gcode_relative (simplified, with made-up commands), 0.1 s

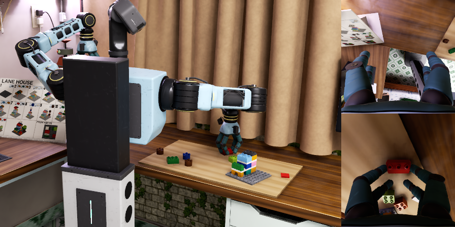R 528 -298 781, 0 0 -100, 73 -69 0, 42, tips 19 -28 131, 19 30 132, -19 19 130, -19 -19 130. L 452 350 1106, 0 0 -100, 0 -100 0, 112, tips 19 66 131, 19 -66 131, -19 -66 131, -19 66 131. Base. Camera -1283 -651 1453, 91 32 -27, 33 -94 1

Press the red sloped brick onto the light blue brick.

T1 G91 G1 X0.2 Y-0.6 Z5.6 A0.0 B0.0 C0.0 S26.3
T1 M100 (thumb) 0.0 1.9 -0.6
T1 M100 (index) 0.0 -1.0 -0.4
